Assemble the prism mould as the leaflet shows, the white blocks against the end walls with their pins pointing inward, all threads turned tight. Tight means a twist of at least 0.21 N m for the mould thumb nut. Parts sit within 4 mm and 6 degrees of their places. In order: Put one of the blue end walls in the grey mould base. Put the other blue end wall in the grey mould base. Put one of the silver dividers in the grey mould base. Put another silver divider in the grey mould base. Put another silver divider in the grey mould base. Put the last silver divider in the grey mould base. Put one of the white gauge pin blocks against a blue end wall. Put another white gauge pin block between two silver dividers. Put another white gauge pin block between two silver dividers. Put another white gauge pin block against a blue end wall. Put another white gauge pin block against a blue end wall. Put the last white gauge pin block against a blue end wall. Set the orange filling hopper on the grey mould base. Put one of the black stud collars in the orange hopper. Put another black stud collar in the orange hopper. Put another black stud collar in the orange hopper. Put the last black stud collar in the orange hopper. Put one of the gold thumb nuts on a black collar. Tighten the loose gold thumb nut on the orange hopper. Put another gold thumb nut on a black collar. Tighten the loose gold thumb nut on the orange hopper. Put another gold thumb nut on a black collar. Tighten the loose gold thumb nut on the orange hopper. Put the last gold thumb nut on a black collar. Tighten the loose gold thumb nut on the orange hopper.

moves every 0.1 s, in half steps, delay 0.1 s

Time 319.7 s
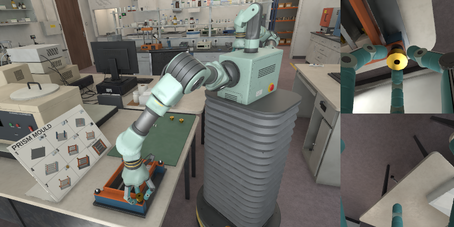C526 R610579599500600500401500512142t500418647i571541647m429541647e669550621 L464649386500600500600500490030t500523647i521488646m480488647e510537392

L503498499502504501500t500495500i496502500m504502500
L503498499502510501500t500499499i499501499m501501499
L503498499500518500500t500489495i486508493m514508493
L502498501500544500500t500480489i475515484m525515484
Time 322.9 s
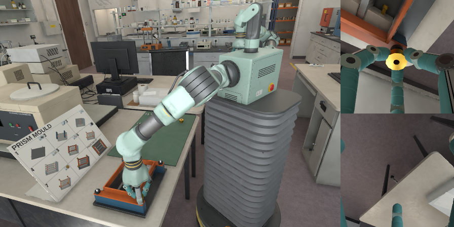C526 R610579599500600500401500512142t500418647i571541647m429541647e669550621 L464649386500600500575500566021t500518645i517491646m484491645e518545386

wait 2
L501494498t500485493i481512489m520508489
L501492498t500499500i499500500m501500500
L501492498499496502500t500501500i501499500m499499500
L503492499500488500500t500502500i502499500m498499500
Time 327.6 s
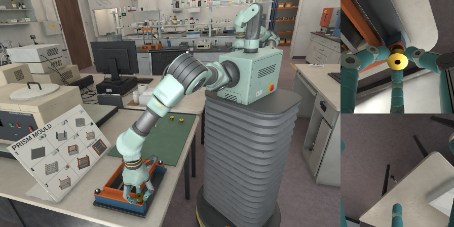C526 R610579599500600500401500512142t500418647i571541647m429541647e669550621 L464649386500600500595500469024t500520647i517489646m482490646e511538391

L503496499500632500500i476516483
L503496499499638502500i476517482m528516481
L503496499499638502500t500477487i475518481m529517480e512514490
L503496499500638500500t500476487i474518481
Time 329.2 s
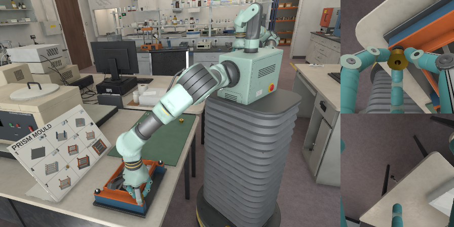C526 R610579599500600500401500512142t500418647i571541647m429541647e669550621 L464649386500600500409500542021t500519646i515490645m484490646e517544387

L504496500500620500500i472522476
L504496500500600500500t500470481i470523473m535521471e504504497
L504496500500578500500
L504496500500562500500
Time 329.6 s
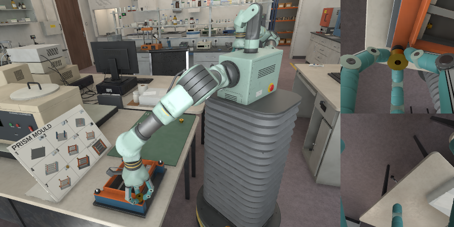C526 R610579599500600500401500512142t500418647i571541647m429541647e669550621 L464649386500600500462500592021t500519646i515489645m483491646e518545386

L504496500500554500500
L504496500500548500500i471525474m536520471
L504496500500534500500
Lm537519471
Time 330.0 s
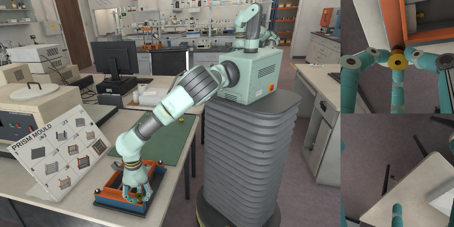C526 R610579599500600500401500512142t500418647i571541647m429541647e669550621 L464649386500600500496500600021t500519646i514489645m483492646e518545386

Li472526474
hold
Lm536519471
hold
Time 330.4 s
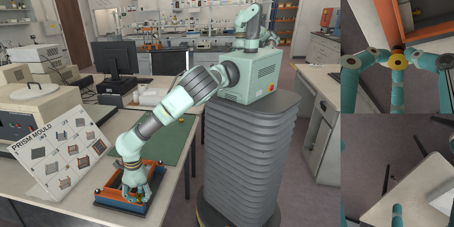C526 R610579599500600500401500512142t500418647i571541647m429541647e669550621 L464649386500600500503500600021t500519646i514490645m483491646e518545386

hold
hold
hold
L504496500500520500500
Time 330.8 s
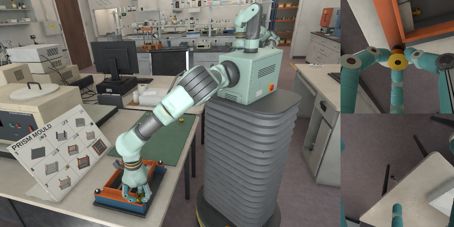C526 R610579599500600500401500512142t500418647i571541647m429541647e669550621 L464649386500600500503500600021t500519646i515490645m484491646e518545386

L504496500500542500500
L504496500500560500500
L504496500500560500500i472526474m535518472e504504497
L504496500499544502500
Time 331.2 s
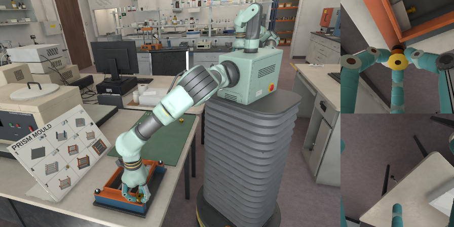C526 R610579599500600500401500512142t500418647i571541647m429541647e669550621 L464649386500600500522500598021t500519646i514489645m483492646e518545386

hold
Li474528474m536517472
L504496500500504500500
hold
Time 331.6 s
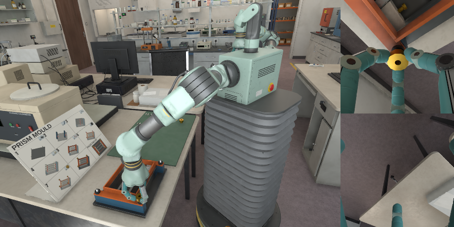C526 R610579599500600500401500512142t500418647i571541647m429541647e669550621 L464649386500600500539500592021t500519646i514489645m483492646e518546386

hold
hold
L504496500500522500500
L504496500500544500500
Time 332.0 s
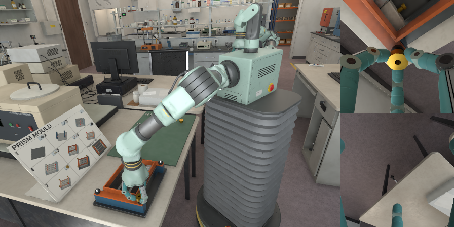C526 R610579599500600500401500512142t500418647i571541647m429541647e669550621 L464649386500600500540500592021t500519646i515490645m483491646e518546386

L504496500500560500500i473528474m536517473
L504496500500562500500
L504496500500544500500i475530474m536515473
hold
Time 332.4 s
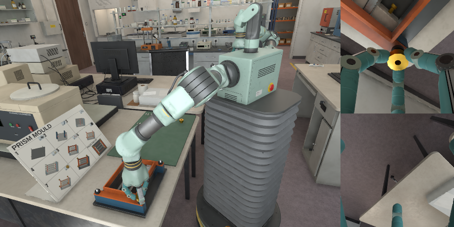C526 R610579599500600500401500512142t500418647i571541647m429541647e669550621 L464649386500600500564500577021t500519646i514488645m482492646e518546386

L505496498499510502500
Li476532474m537513474
hold
Lt500476486i478525480m530510482
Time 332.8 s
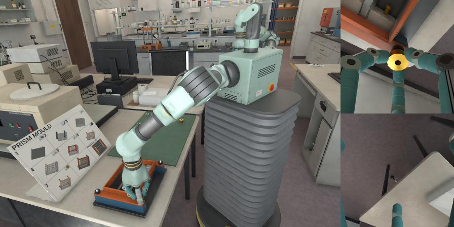C526 R610579599500600500401500512142t500418647i571541647m429541647e669550621 L464649386500600500571500571021t500519646i514488645m482492646e518545386

Lt500491496i492508495m511504495
L503494499t500501500i500499500m499500500
Lt500502500i502499500m498500500
L503490499t500503500i503499500m498499500
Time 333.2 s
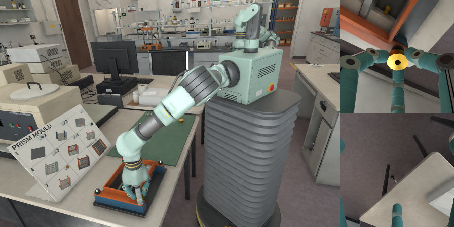C526 R610579599500600500401500512142t500418647i571541647m429541647e669550621 L464649386500600500571500570024t500520646i514487646m481492646e518545386

L504476502500500500500t500504500i503499500m497499500
L503460511500496500500t500506500i507499500m496496500
L507454544500482500500e511468505
L509460583500466500500i505500500m498496500e502468510
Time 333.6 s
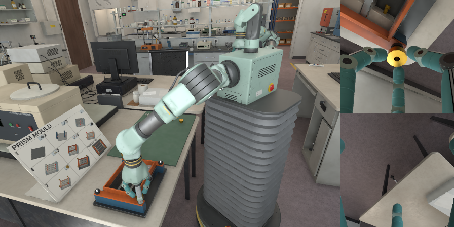C526 R610579599500600500401500512142t500418647i571541647m429541647e669550621 L464646387500600500571500570032t500525646i518485646m478490646e519543386

L509476617500452500500e486474513
L511490632500446500500i502501500e471484517
L510500638501442498500i501501501e460496516
L512506639503440499500e451512517
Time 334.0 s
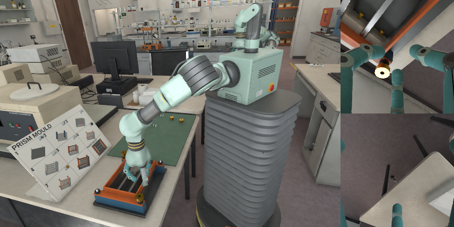C526 R610579599500600500401500512142t500418647i571541647m429541647e669550621 L465641404500600499552501585039t500528646i523486646m476486646e518538388

L512508639502440501500e446520517
L513510637502440501500e437534522
L513510637500440500500e428544526
L513510637500440500500e425554529
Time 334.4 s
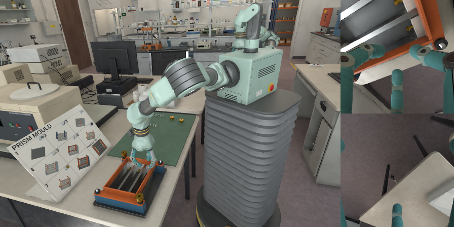C526 R610579599500600500401500512142t500418647i571541647m429541647e669550621 L467643428500600500519500598039t500528646i524486647m476486646e508541392

L515508638500442500500
L519510638502442501500
L524508636502442501500
L530510634500440500500
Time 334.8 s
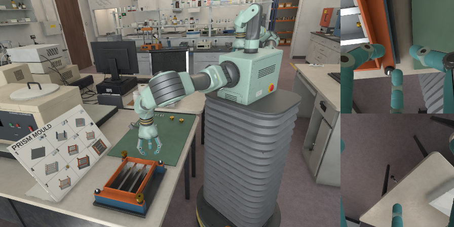C526 R610579599500600500401500512142t500418647i571541647m429541647e669550621 L469645453500600499485501599039t500528646i524486647m476486646e494551398

L534508635500440500500
L539510635500442500500
L542510632500442500500
L548510630500444500500
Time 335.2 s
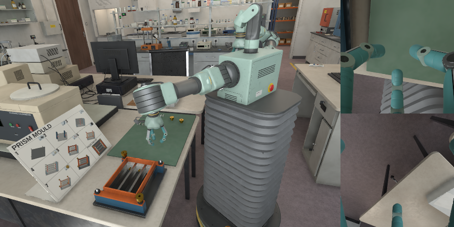C526 R610579599500600500401500512142t500418647i571541647m429541647e669550621 L474647477500600499451500587039t500528646i524486647m476486646e478564411

L552508630502442501500e429572630
L556508628502444501500
L559508627500444500500
L561510626500444500500
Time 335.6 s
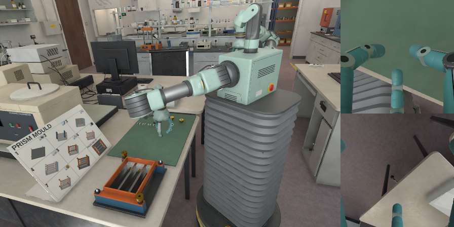C526 R610579599500600500401500512142t500418647i571541647m429541647e669550621 L482649500500600500425500566039t500528646i524486647m476486646e465577433

L563510627500444500500
L563508627500446500500
L563508627501446498500
L562508624503446499500
